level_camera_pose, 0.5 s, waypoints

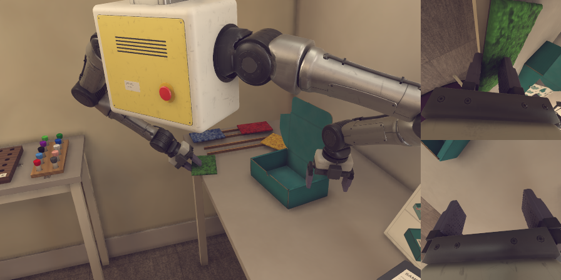R 304 614 933, -8 98 19, 99 11 -10, 94. L -104 759 1326, 71 71 4, 71 -71 3, 29. Base. Camera 1565, -3 44 90, 100 6 0
R576653483492598519599511490094 L474690582571571504571429503029 B500500500

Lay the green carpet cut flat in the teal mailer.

L476684582571571504571429503000
